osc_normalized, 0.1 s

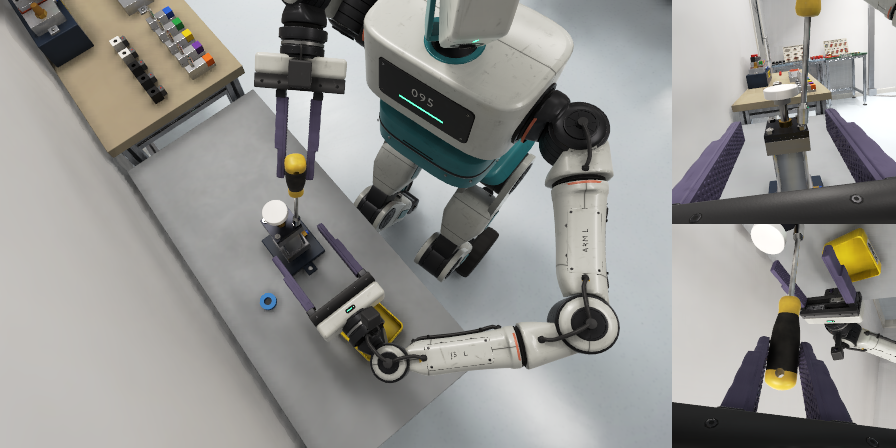R 415 -46 347, 68 42 -60, -62 77 -16, 33. L 475 -17 171, -20 -98 0, -98 20 1, 90. Base. Camera 592 265 961, -23 -31 -92, -66 75 -9

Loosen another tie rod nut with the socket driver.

[0.001, 0.000, -0.023, 0.000, 0.000, 0.000, 1.00, 0.000, 0.000, 0.000, 0.000, 0.000, 0.000, -0.41, 0.000, 0.000, 0.000]
